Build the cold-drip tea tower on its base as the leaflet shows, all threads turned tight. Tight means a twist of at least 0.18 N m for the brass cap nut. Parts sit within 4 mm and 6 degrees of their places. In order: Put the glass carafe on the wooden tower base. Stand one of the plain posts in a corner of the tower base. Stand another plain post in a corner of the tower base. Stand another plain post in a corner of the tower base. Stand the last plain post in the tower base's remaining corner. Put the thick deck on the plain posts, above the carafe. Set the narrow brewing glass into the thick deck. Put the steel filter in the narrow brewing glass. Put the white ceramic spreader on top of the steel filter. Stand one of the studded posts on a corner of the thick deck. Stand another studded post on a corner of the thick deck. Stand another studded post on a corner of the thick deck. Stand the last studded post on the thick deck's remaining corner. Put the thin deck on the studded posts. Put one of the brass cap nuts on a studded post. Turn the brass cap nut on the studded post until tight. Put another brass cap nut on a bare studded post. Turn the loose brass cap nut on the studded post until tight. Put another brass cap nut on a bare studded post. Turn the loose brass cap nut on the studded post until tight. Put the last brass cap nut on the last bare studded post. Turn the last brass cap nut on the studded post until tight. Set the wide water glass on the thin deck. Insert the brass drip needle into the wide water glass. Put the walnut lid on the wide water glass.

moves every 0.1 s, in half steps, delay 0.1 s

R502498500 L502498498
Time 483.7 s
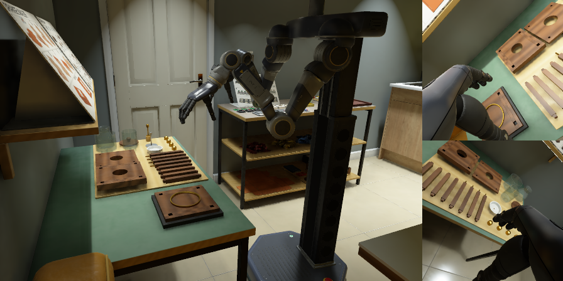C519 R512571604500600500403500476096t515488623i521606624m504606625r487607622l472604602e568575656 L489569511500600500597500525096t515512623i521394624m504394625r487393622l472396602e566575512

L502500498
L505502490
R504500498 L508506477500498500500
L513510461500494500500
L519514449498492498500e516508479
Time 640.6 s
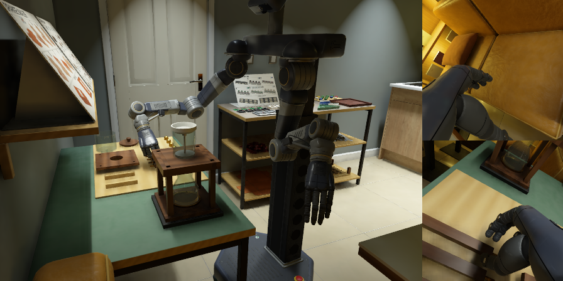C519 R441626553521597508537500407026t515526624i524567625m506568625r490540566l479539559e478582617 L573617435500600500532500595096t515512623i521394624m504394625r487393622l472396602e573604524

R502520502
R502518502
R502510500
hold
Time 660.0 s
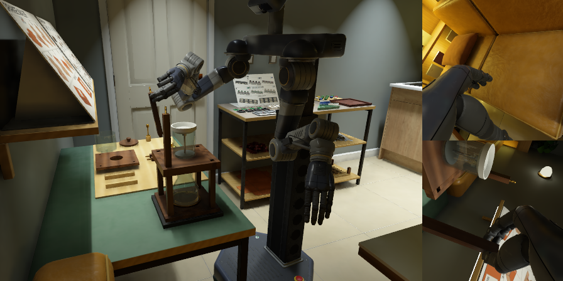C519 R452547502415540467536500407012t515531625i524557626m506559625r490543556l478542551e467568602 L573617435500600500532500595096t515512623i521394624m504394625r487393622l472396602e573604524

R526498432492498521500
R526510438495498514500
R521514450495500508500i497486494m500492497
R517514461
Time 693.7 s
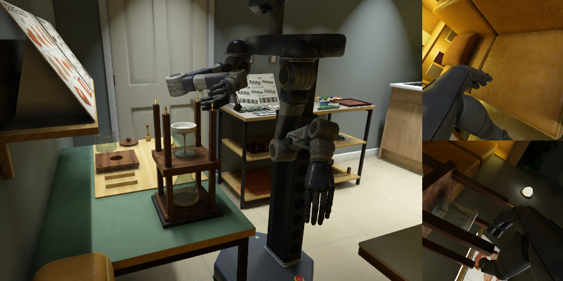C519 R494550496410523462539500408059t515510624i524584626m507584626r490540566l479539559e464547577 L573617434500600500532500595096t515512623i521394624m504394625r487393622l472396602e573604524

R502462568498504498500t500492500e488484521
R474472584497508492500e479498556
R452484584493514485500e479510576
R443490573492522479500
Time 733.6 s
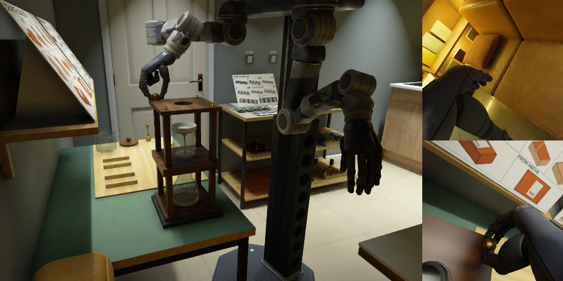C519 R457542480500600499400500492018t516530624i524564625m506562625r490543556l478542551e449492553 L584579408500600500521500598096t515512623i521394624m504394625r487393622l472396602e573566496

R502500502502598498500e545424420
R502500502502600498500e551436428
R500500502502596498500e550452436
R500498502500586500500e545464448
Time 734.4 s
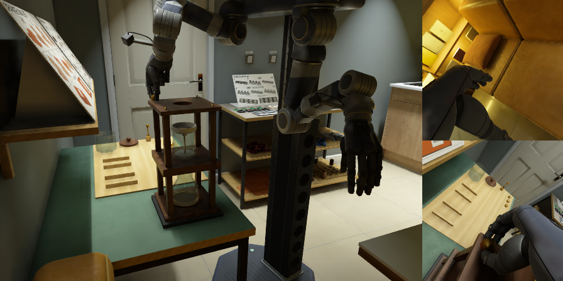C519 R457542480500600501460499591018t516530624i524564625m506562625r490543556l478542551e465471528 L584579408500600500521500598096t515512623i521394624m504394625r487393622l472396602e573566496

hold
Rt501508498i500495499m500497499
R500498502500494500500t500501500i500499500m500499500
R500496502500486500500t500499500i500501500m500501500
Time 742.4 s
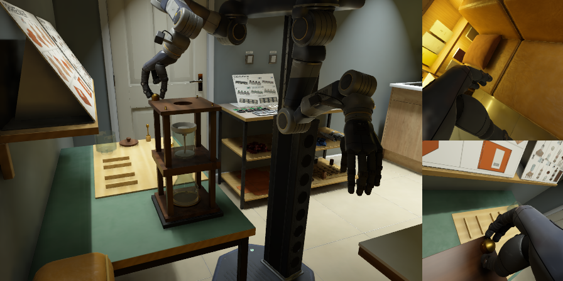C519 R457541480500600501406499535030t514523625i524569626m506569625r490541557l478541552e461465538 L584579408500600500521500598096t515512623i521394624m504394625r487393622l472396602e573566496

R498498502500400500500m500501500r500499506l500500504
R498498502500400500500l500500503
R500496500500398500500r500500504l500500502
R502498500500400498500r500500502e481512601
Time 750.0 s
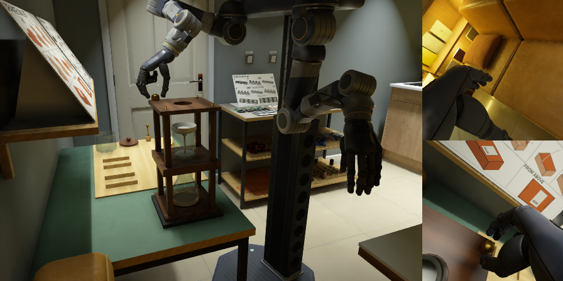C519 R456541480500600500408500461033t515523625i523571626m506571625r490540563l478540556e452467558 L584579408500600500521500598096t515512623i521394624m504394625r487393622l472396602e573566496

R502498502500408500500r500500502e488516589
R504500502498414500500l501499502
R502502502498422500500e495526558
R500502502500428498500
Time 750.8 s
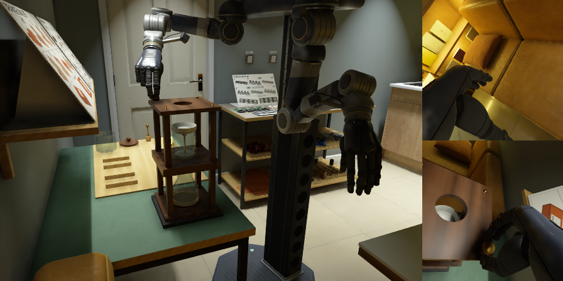C519 R457541480500600500504500400033t515523625i523571626m506571625r490540566l479539559e448480583 L584579408500600500521500598096t515512623i521394624m504394625r487393622l472396602e573566496

R502502504500420500500
R500502502500410502500
R500502500500404502500e499534426
R500504500502402500500
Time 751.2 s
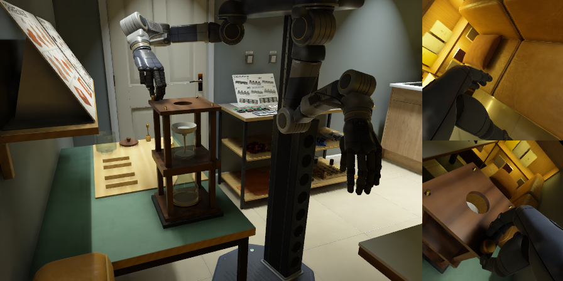C519 R457542481500600499569500428033t515523625i523571626m506571625r490540566l479539559e447497573 L584579408500600500521500598096t515512623i521394624m504394625r487393622l472396602e573566496

R502502500502406500500e509500402
R502502500500416502500
R502500502500446502500
hold
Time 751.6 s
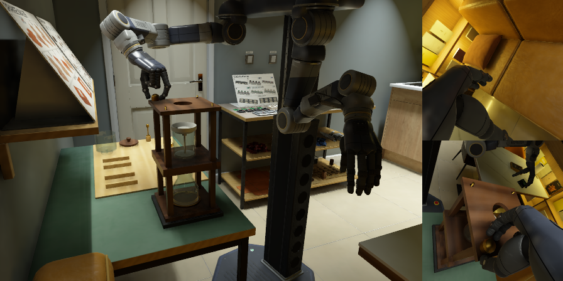C519 R457542480500600499598499479033t515523625i523571626m506571625r490540566l479539559e449497556 L584579407500600500521500598096t515512623i521394624m504394625r487393622l472396602e573566496

hold
R500500504500500502500
hold
Rt500503500i500497500m500498500
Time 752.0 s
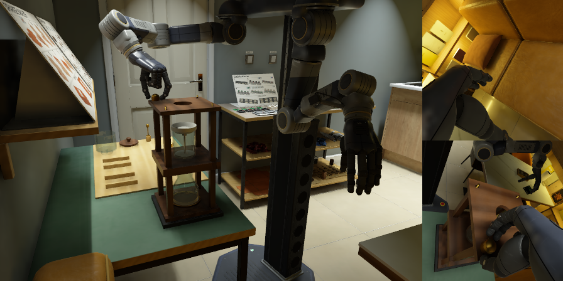C519 R457542481500600499598500480033t515523625i523571626m506571625r490540566l479539559e449497556 L584579408500600500521500598096t515512623i521394624m504394625r487393622l472396602e573566496

Rt500506500i500494500m500495500
R500500500502500500500
Rt500505500i500494500m500495500
Rt500505500i500494500m500495500
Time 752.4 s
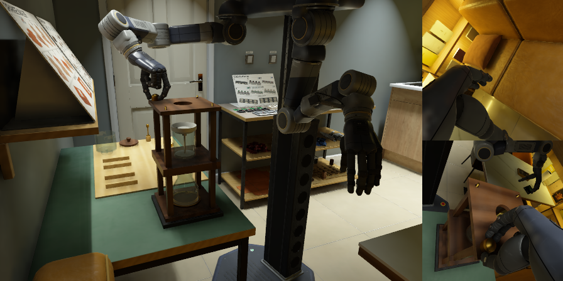C519 R456543480500600500598500480023t515528625i523565626m506566625r490540566l479539559e449497555 L584579408500600500521500598096t515512623i521394624m504394625r487393622l472396602e573566496

Rt500500499i500499499m500495500
Rt500502499i500497499m500499500
R502500502500510500500t501510497i499494498m500498498
R502500502500522500500t502518495i499491498m500495497r500500497l500500498e496498526
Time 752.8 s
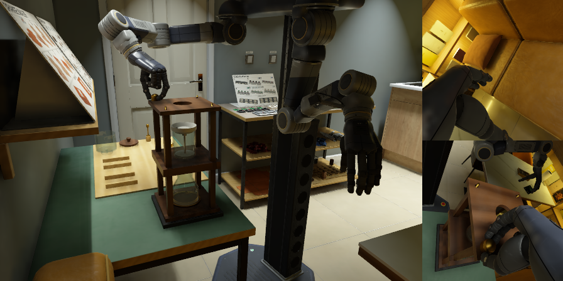C519 R456543480500600500598500479020t515528624i524563625m506563625r490540566l479539559e449496555 L584579408500600500521500598096t515512623i521394624m504394625r487393622l472396602e573566496

R502498504500552502500t502519495i499491498m500493498l501500497
R504498504500586502500i499490497m500493497r500500497e488504591
R504498502498602500500t503519494i498489496m499491496r500500497l501501497e491492600
R502496502498606500500t504521493i497488496m499490496
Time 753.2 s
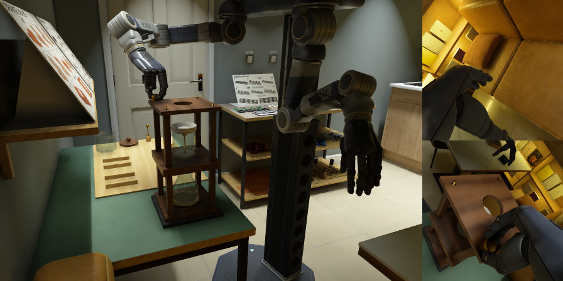C519 R457543480499600501577501436017t513530624i525562626m507563625r491540562l479539556e447497567 L584579408500600500521500598096t515512623i521394624m504394625r487393622l472396602e573565497

R502494500498598500500t505523492i497488496r500500497l500500498e502452566
R502496498498586500500r499500497l500500498e506428547
R500496498498580500500l500500498
R500494498498574500500r500501498l500501498
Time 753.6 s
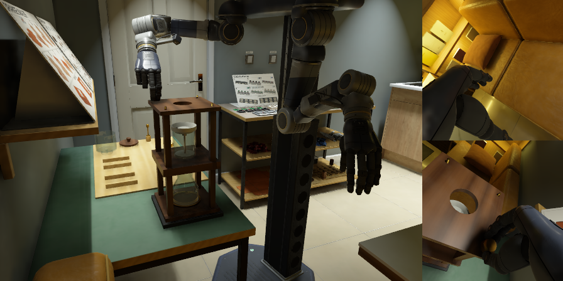C519 R456543480500600501509501400017t514530624i524562626m506563625r490540558l479540553e448482583 L584579408500600500521500598096t515512623i521394624m504394625r487393622l472396602e573566496

R500494500498568502500
R502496500500568500500e508454477
R504496502500574500500r499501499l500501499e494510473
R504496502500580500500e485550465
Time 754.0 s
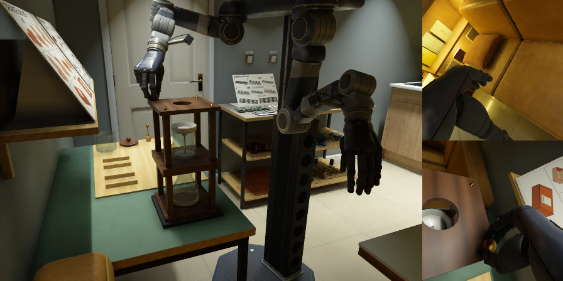C519 R456542480500600501464501407017t514530624i524563626m506563625r490541557l479541552e450472580 L584579408500600500521500598096t515512623i521394624m504394625r487393622l472396602e573566496

R500496502498586502500
R502498502500596502500i498487496r500501499
R504498502500606500500
R506500503500608500500e520496389
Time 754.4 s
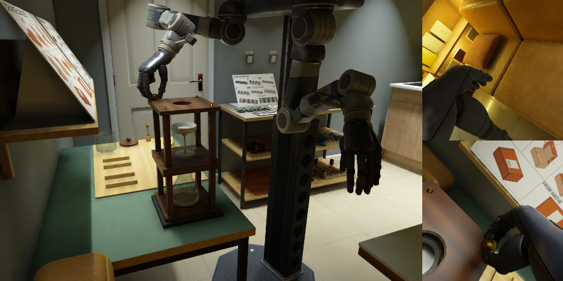C519 R456542480500600499409500460017t514531624i524563626m506563625r490542556l478542551e448479562 L584579408500600500521500598096t515512623i521394624m504394625r487393622l472396602e573566496

R504500502502608500500e528494392
R502500504504608500500e535494397
R502502504504604500500e544474410
R500500504502596500500e549458424
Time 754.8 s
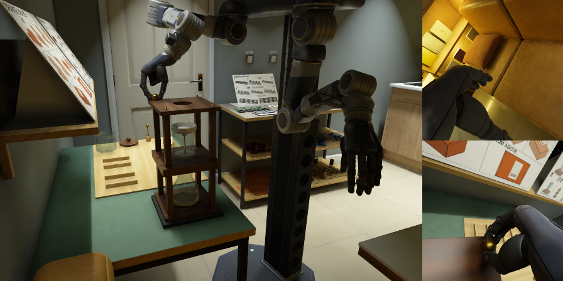C519 R456543480499600500407499537017t514531624i524562626m506563625r490542556l478542551e456475541 L584579408500600500521500598096t515512623i521394624m504394625r487393622l472396602e573566496

R500498502500576500500e539472445
R502498502500540500500
hold
hold
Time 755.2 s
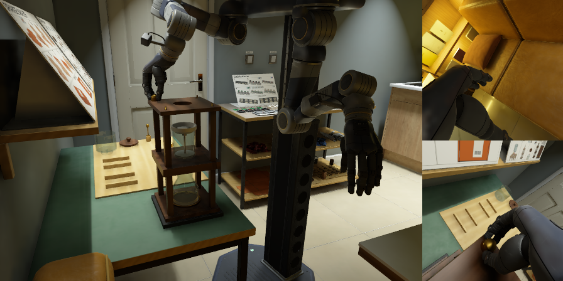C519 R456543480499600500426499567017t514531624i524562626m506563625r490542556l478542551e461472534 L584579407500600500521500598096t515512623i521394624m504394625r487393622l472396602e573566496

Rt506523492r500501500
hold
hold
Rt503514496i498492497m500494497
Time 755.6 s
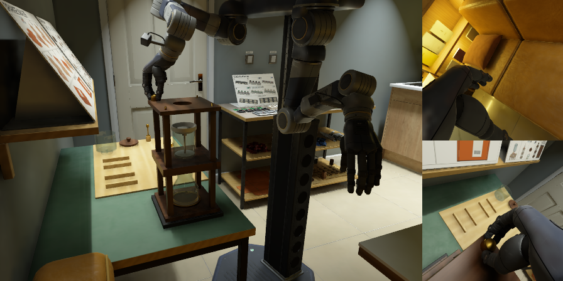C519 R456543480499600500426499567017t515530624i524563626m506562625r490543556l478542551e461472534 L584579408500600500521500598096t515512623i521394624m504394625r487393622l472396602e573566496

R500498504500496500500t500502500i500498500m500499500
R502494504500486500500t499499500i500501500m500501500
R502490504500472500500t499498500i500502500m500503500
R504492504500444500500t500497500i500503500m500504500e489476533
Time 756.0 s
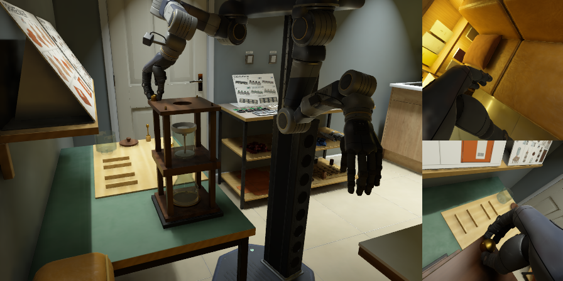C519 R456542480499600500419499558022t515528625i524564626m506564625r490543556l478542551e460470536 L584579408500600500521500598096t515512623i521394624m504394625r487393622l472396602e573566496

R504494504500418498500t500495500i500507500m500506500r500499501l500499501e483468553
R504498504500408498500m500505500r500499502l501498503
R502500504500406500500i500504499r500497504l500498505e467500579
R498500502500404500500r500498506
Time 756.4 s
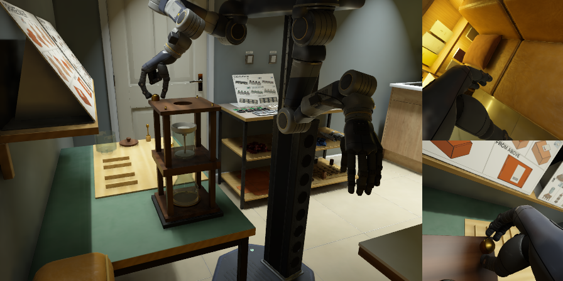C519 R457541480500600501400500504032t515523625i524571626m506570625r490542558l479540553e457466546 L584579408500600500521500598096t515512623i521394624m504394625r487393622l472396602e573566496

R498500500498404500500r500499504l500500502
R500500502498406500500l501500502e481508597
R500502502500408498500r500500502
R502502502500414498500r500500502e491518580
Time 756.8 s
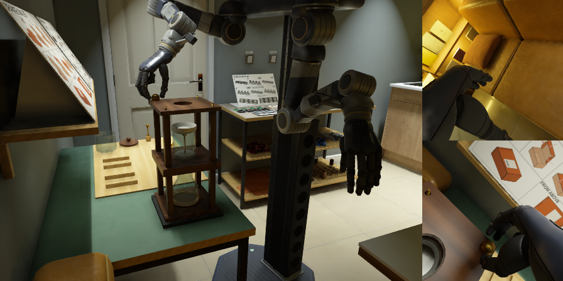C519 R456542480499600501423500437033t515523625i524571625m506571625r490540563l479539557e451467565 L584579408500600500521500598096t515512623i521394624m504394625r487393622l472396602e573566496

R502502502498420500500r500500502l500500502
R500502502498424500500r500500502
R500502502500428498500l500500502
R500500500498442498500e492544521
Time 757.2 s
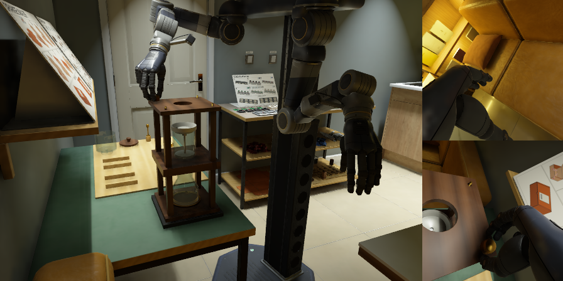C519 R456542480499600501473501404033t515523625i524571625m506571625r490540565l478539559e449473580 L584579408500600500521500598096t515512623i521394624m504394625r487393622l472396602e573566496

R500500500498470500500
R502500502
R504500502500498500500
hold
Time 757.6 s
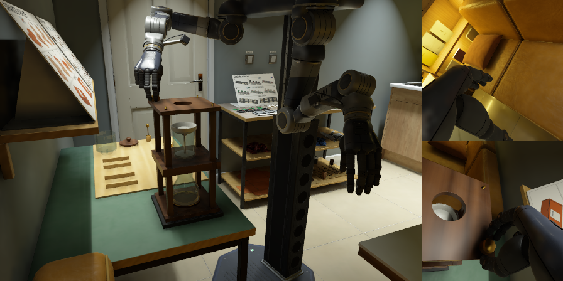C519 R456543480499600500493500400033t515523625i524571625m506571625r490540566l478539560e448478583 L584579408500600500521500598096t515512623i521394624m504394625r487393622l472396602e573566496

hold
Rt500506500i500496500m500495500
R502500502
Rt500506500i500496500m500495500
Rt500506499i500496500m500495500
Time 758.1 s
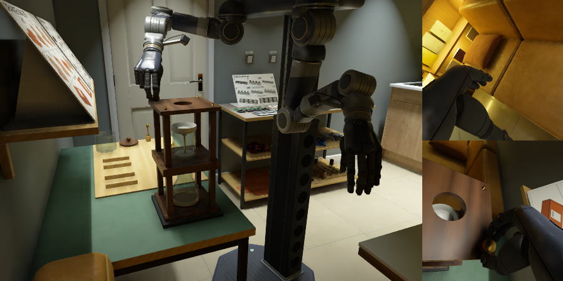C519 R456543480500600500493500400026t515527625i524568625m506567625r490540566l478539560e448479583 L584579408500600500521500598096t515512623i521394624m504394625r487393622l472396602e573566496

Ri500496500m501495500
R502500502500502498500t500500499i500495500m501500500
R502500502500512498500t501504499i499499500m500498499
R502498502500524500500t502514496i499496498m499494497r500500498l500500498
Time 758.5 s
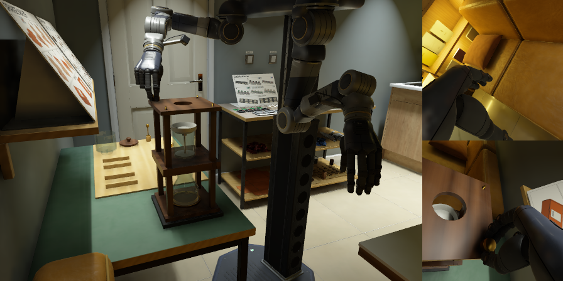C519 R456543480500600500493500400020t515529624i524565626m507564626r490540566l478539560e448479583 L584579408500600500521500598096t515512623i521394624m504394625r487393622l472396602e573566496

R502498500502542502500t502522493i498493497m499491496r500500497l501500497e504474482
R502498500502560500500t502516495i499493498m500493497r500500497e498496474
R502496500500572500500r500500497l501501497
R502496498500582500500t502516495i499492498m500492497r500500497
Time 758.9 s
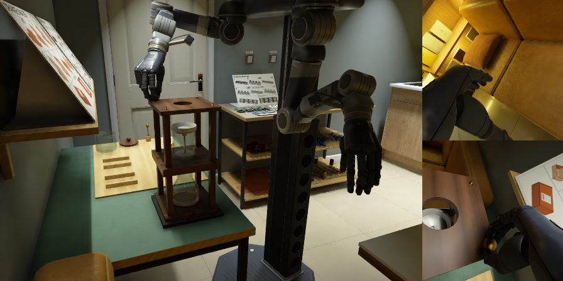C519 R456543481500600501463501407018t514531624i524565625m506563625r490540563l479539557e449476580 L584579408500600500521500598096t515512623i521394624m504394625r487393622l472396602e573566496

R502496500500590502500t503519494i498491497m500491496r500500497l500500498
R504496500500594502500t503521493i498490497m499490496r500500497l500500498e510486409
R504496500500596502500l500500498
R504498502500598500500r500501497l500501498e521502399
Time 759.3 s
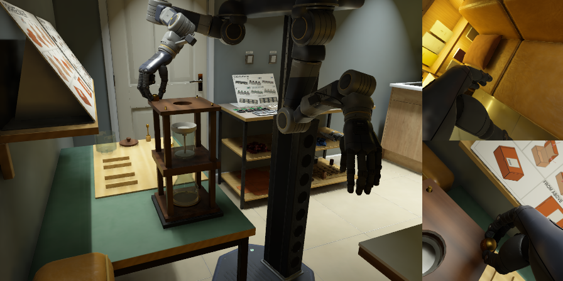C519 R456543480501600500414501450017t514531624i524564625m506563625r490540560l479540554e449473565 L584579408500600500521500598096t515512623i521394624m504394625r487393622l472396602e573566496

R504498502502598500500l500501498
R502498502502598500500e526516414
R502500504502596500500r499501499l500501499e533500423
R500500504502590500500e540478431
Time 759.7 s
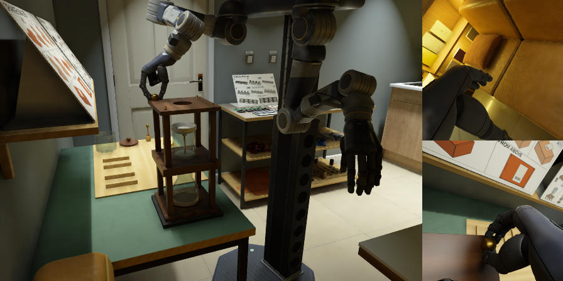C519 R457543480500600500402500521017t514532624i524564625m505563625r490541557l478541552e454475545 L584579408500600500521500598096t515512623i521394624m504394625r487393622l472396602e573566496

R500498502502574500500e537478447
R500498502500542500500r500502499
Rt504517495i498492498m500491497
Rt504514496i499493498m500493497
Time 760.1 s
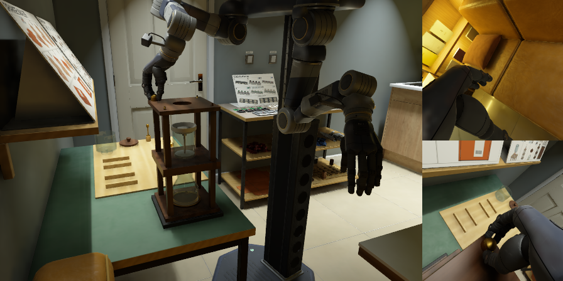C519 R457543480500600501426499567017t513532624i524564625m505563625r490542556l478542551e461472534 L584579407500600500521500598096t515512623i521394624m504394625r487393622l472396602e573566496

hold
Rt504515495m500492497
Rm500493498
Rt503514496i498494498
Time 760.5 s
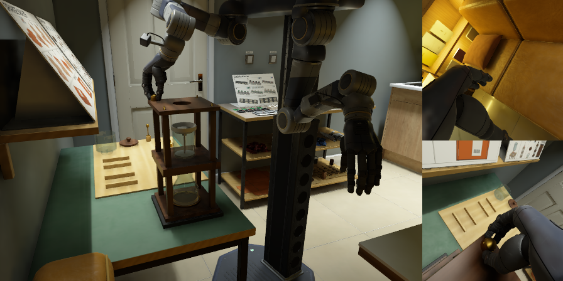C519 R456543480500600500426500568017t514531624i524564625m505563625r490543556l478542551e461472534 L584579408500600500521500598096t515512623i521394624m504394625r487393622l472396602e573566496

Rt501507498i499497499m500497499
R500498504500498500500t500499500i501500500m500500499
R502494504500490500500t500498500i501501500m500502500
R502490502500480500500t500498500i500503500m500503500
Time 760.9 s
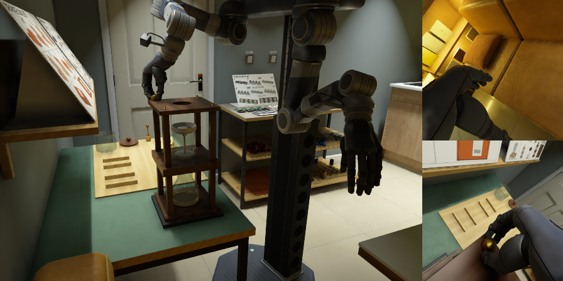C519 R456543480500600501426499567019t514530624i524565625m505564625r490543556l478542551e460472534 L584579408500600500521500598096t515512623i521394624m504394625r487393622l472396602e573566496

R504492502500454500500t500497500i500504500m500504500e492478527
R504496504498422498500t501495500i500505500m500505500r500498502l500499502e483468551
R503496506500404498500i500503500r500499504l501498503
R502496504500400500500i499502500m501502500r500497504l501498505e466494583
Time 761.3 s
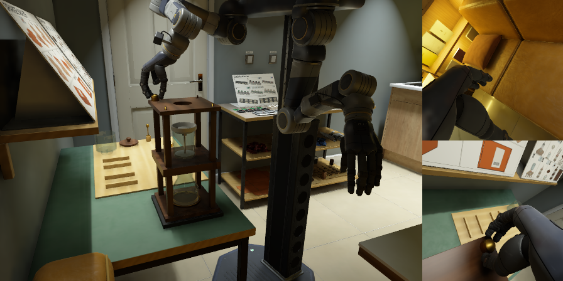C519 R457542480500600501407500536028t514526624i525569625m505568625r490543556l478541552e458467541 L584579407500600500521500598096t515512623i521394624m504394625r487393622l472396602e573566496

R500498502498398500500m501501500r500499506l500500504
R498500502498398498500r500500504l500500503
R498500502498400500500r500500504e479508603
R500500500498402500500l500500502
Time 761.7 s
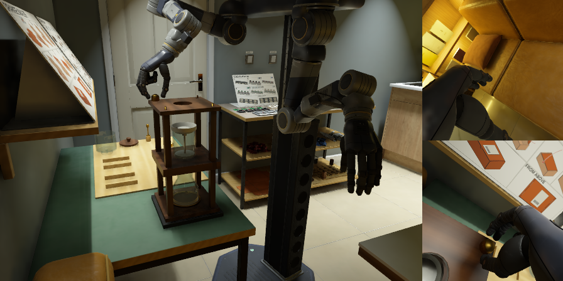C519 R456541480500600501408501461032t515523624i524571625m506570625r490540563l478540557e452467560 L584579408500600500521500598096t515512623i521394624m504394625r487393622l472396602e573566496

R502500500498410500500r500500502e491522582
R502502502498420498500
R502500502498428498500r500500501l501499501
R502500502498432498500
